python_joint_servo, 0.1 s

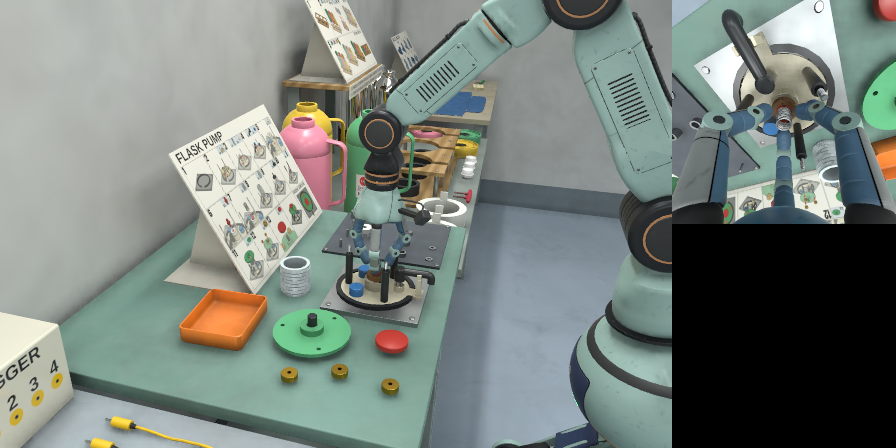R joints 1 12 113 0 44 -36, 412 -6 71, 1 0 -100, 81 59 0, 29, tips 0 -23 146, 19 11 146, -19 11 146. Torso joints 189. Base. Camera 222 915 568, 26 -87 -41, -96 -29 1
arm.servo_j([0.013, 0.215, 1.971, -0.002, 0.765, -0.636])
arm.gripper.move(0.029)
arm.move_thumb(0.000, -0.023, 0.146)
arm.move_index(0.019, 0.011, 0.146)
arm.move_middle(-0.019, 0.011, 0.146)
torso.move(0.189)
base.move(0.000, 0.000, 0.000)

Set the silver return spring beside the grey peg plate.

arm.servo_j([0.013, 0.214, 1.971, -0.002, 0.765, -0.636])
arm.gripper.move(0.020)
arm.move_thumb(0.000, -0.019, 0.146)
arm.move_index(0.015, 0.009, 0.146)
arm.move_middle(-0.015, 0.009, 0.146)
